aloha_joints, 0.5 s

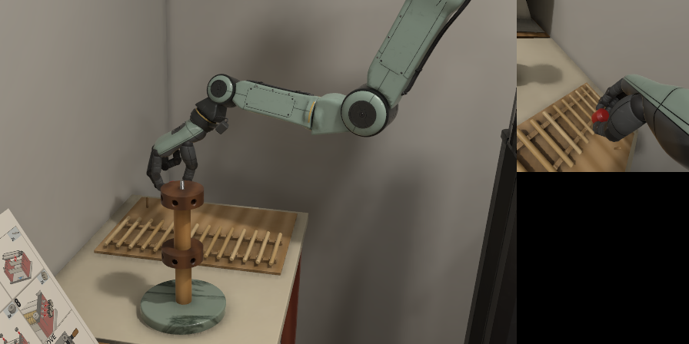R joints 17 16 79 21 -64 -36, 662 -93 137, 0 0 -100, 96 26 -1, 23, tips 20 35 148, 31 76 150, 7 77 150, -13 51 67. Torso joints 843. Camera 246 1213 712, 15 -92 -36, -98 -17 3
[0.296, 0.279, 1.374, 0.360, -1.116, -0.632, 0.20, 0.020, 0.035, 0.148, 0.031, 0.076, 0.150, 0.007, 0.077, 0.150, -0.013, 0.051, 0.067, 0.843]

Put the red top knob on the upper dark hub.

[0.176, 0.253, 1.651, 0.414, -1.441, -0.699, 0.08, 0.022, 0.062, 0.139, 0.029, 0.063, 0.146, 0.007, 0.063, 0.144, -0.013, 0.050, 0.068, 0.843]
